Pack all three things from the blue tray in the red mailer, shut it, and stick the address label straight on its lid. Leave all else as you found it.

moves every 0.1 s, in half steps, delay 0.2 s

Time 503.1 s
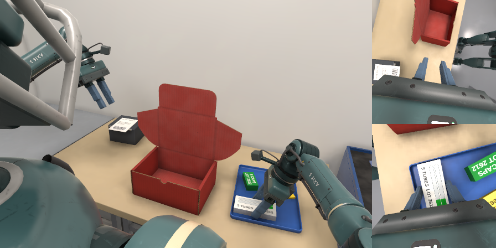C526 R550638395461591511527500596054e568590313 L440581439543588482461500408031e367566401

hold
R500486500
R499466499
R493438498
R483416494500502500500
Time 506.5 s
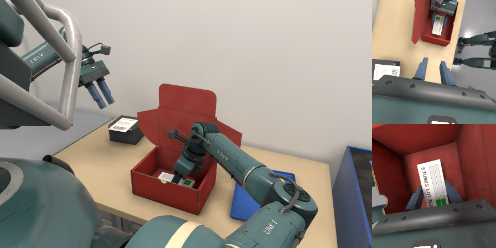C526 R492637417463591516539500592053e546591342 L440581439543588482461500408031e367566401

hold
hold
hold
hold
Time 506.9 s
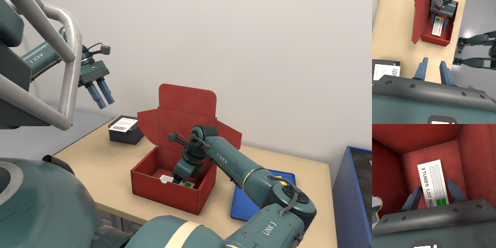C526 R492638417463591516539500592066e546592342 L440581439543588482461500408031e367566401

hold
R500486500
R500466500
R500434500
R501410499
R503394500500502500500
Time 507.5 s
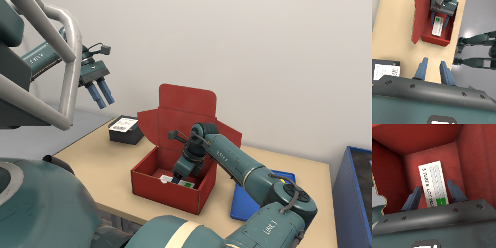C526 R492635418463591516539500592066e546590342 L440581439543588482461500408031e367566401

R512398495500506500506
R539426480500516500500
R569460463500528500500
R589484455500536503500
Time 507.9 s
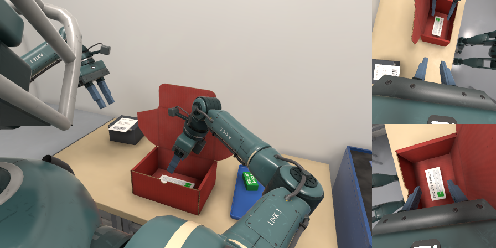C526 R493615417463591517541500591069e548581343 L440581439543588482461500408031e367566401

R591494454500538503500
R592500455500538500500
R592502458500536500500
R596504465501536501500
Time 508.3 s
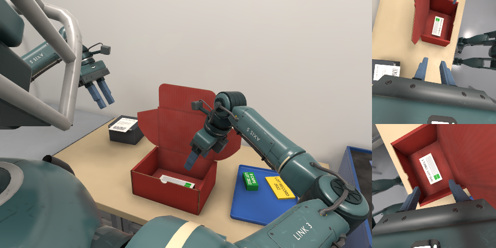C526 R509610408467591525561500579072e560579330 L440581439543588482461500408031e367566401

R600508475501538501500
R605516493500538500500
R606522508500536500500
R605528522500534500500
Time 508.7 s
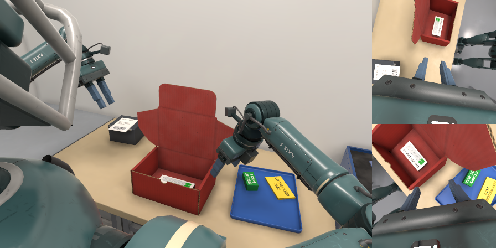C526 R529610401475590534580499560072e569580315 L440581439543588482461500408031e367566401

R604532532500532500500
R600534541500532500500
R597534543501530499500
R596532542501530499500
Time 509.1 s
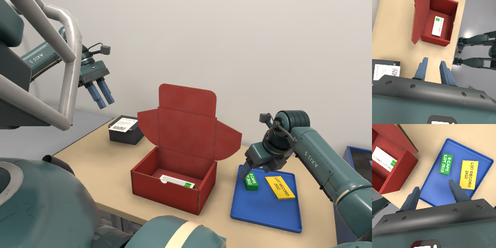C526 R551616405483590540592500538072e571581310 L440581439543588482461500408031e367566401

R591530539501528499500
R568524532501520499500
R544516521501512499500
R521506511501506499500
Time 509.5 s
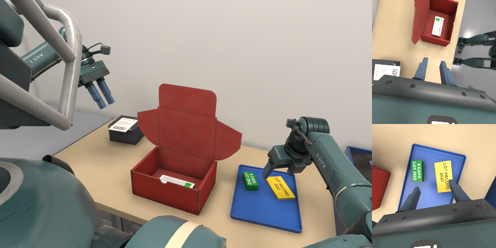C526 R571622413492590543598500518072e568583316 L440581439543588482461500408031e367566401

hold
hold
R499500501500500500500
hold
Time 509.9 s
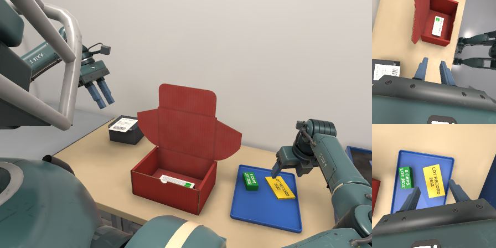C526 R577625416495590543599500512072e567583318 L440581439543588482461500408031e367566401

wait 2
R498508504
R498520510
R495540518
R494552522
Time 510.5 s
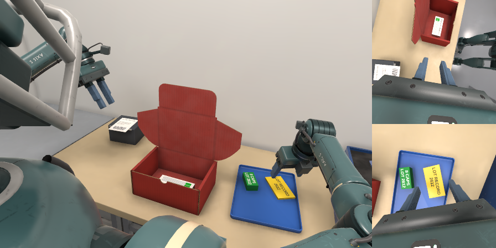C526 R577625416495590544599500512072e567583319 L440581439543588482461500408031e367566401

R494552522
R496542520
R498532515
R498524510
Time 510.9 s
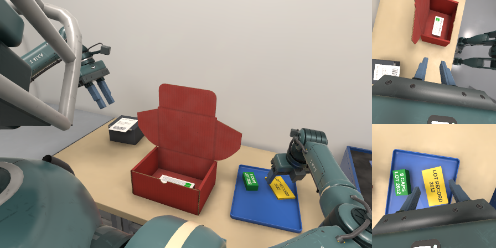C526 R576634421495590543599500512072e564587323 L440581439543588482461500408031e367566401

R500512506
hold
hold
R500502500500500500481
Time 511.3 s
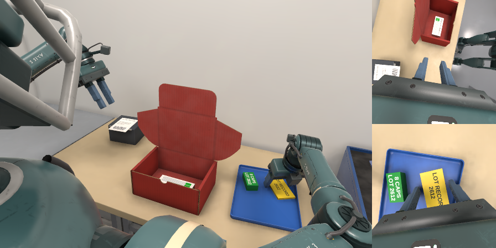C526 R576639423495590543599500512072e561588326 L440581439543588482461500408031e367566401

hold
hold
hold
hold
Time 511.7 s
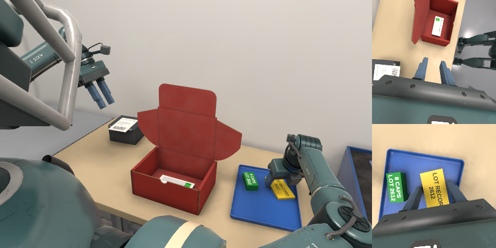C526 R576639423495590544599500512059e561588326 L440581439543588482461500408031e367566401

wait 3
R500484500
R496464498
R476438486500504500500
R452430471500506500500
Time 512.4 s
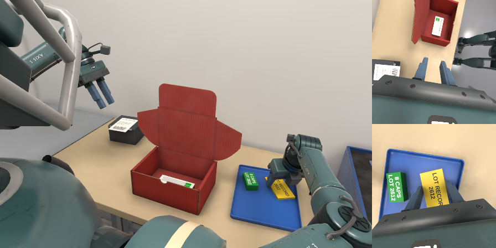C526 R575639423495590543599500512056e562588326 L440581439543588482461500408031e367566401

R431434458500508500500
R414448449499510501500
R407458444499512501500
R406460443500512500500
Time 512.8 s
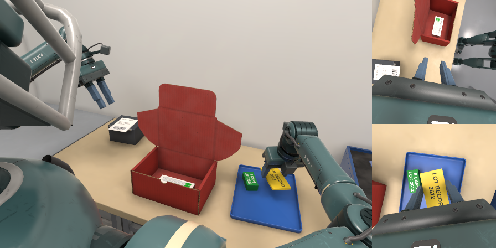C526 R567625418497590544600500508056e567584319 L440581439543588482461500408031e367566401

R404460447500512500500e512480478
R398460455499514501500
R393466473499516501500
R389474492499518501500
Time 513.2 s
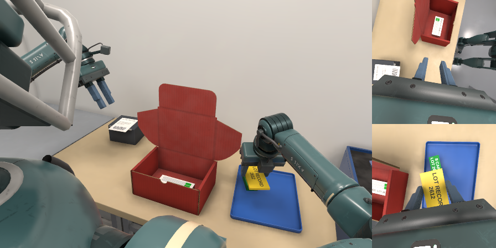C526 R548617406501590544600499499056e570581312 L440581439543588482461500408031e367566401

R389484516499520501500
R393490534500522500500
R395498548500524500500
R399500556500524500500
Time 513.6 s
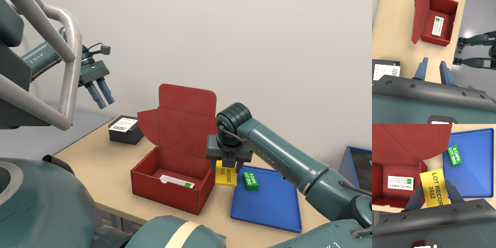C526 R525611404506590543599500486056e566578322 L440581439543588482461500408031e367566401

R402502556500524500500
R410502553500522500500
R429502541500516500500
R454500527501510501500
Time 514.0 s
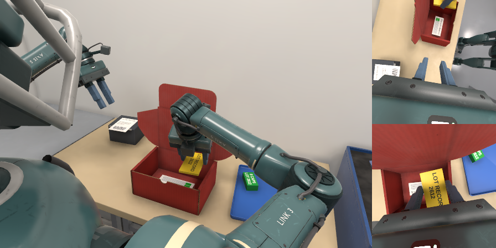C526 R504611415514590541595500469056e550578342 L440581439543588482461500408031e367566401

R478500512
hold
R500500500500500500500
hold
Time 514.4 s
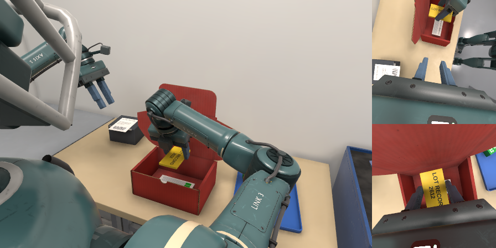C526 R493611421517590540592500461056e539577350 L440581439543588482461500408031e367566401

hold
R501514501
R504532502
R506560503500502500500
R506580503
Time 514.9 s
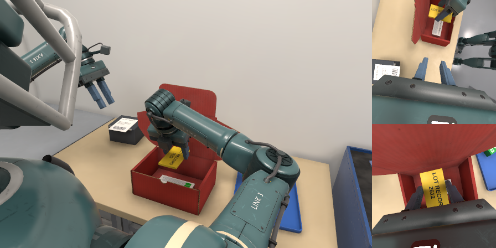C526 R493612421517590540592500461056e539577350 L440581439543588482461500408031e367566401

R503584500
R501572499
R500552500
R500536500
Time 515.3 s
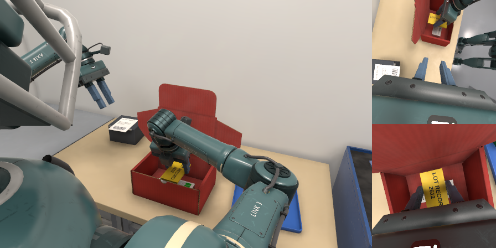C526 R494627422517590540592500460056e539584348 L440581439543588482461500408031e367566401

hold
R499504499500500500512
hold
hold
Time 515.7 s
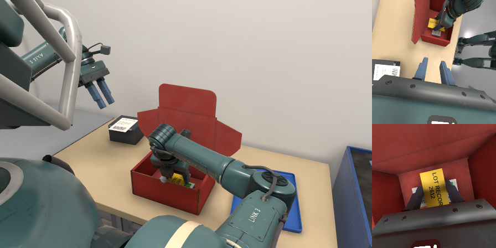C526 R494635422517590540592500460056e539588348 L440581439543588482461500408031e367566401

hold
hold
hold
R499484501
R499462501
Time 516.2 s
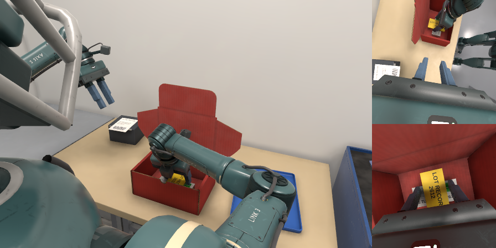C526 R494635422517590540592500460068e539588348 L440581439543588482461500408031e367566401

R500428500
R504406499
R523404487500498500500
R546422473500494500484
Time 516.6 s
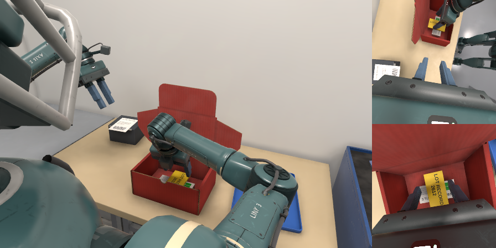C526 R494624422517590540592500461068e539585348 L440581439543588482461500408031e367566401

R574454456500492500500
R590482447500492500500
R598498441499490501500
R600502443497490500500
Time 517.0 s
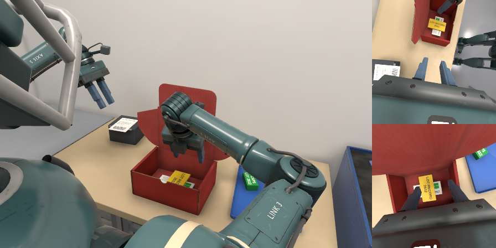C526 R505611415515590541594500465068e548577344 L440581439544588482461500408031e367566401

R602506451499486499500
R605512466500484500500e556498413
R605524490499478501500
R603534514499474501500
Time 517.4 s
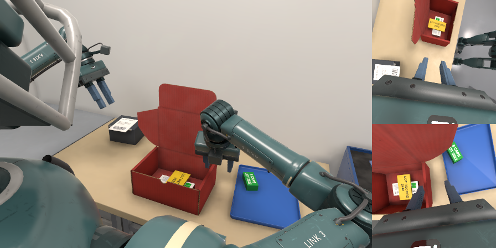C526 R526611404512590542596500473052e563579326 L440581439544588482461500408031e367566401

R592544537500472500500
R580544551501472499500
R556536546500476497500
R536524532499484499500
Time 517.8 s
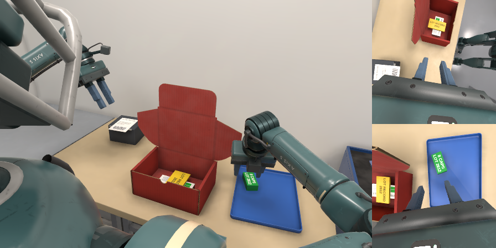C526 R547619408503590543600501491052e569580314 L440581439543588482461500408031e367566401

R515512516
hold
hold
R500500500
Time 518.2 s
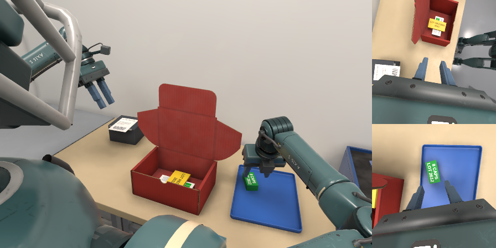C526 R553623414499591542600500501052e568582317 L440581439543588482461500408031e367566401

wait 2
R500508506
R500520511
R501540518
R501550524
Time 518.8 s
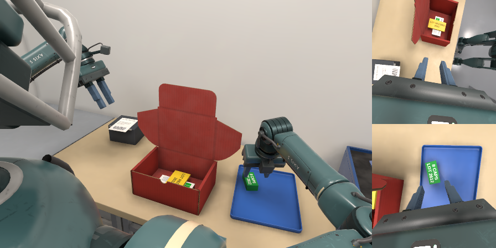C526 R553624414500590543600500501052e568583317 L440581439543588482461500408031e367566401

R499550523
R499542520
R499530514
R501522510
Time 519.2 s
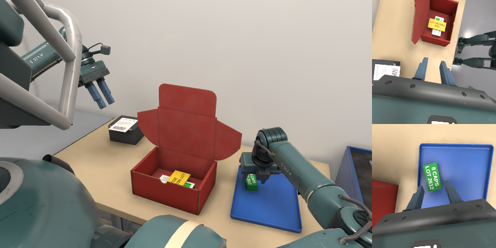C526 R553634419499591543600500501052e565586321 L440581439543588482461500408031e367566401

R500512506
hold
hold
R500500500501500499481
